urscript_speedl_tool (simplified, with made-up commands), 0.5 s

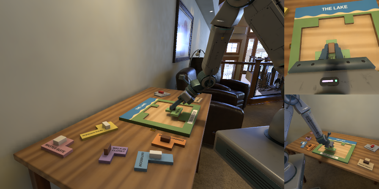R 172 286 768, -60 74 30, 45 0 89, 19. Camera 347, 0 27 96, 100 -1 0

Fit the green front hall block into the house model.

speedl(in_tool([-0.020, 0.008, 0.022, -0.02, 0.03, -0.02]), a=5)
rq_move(255)
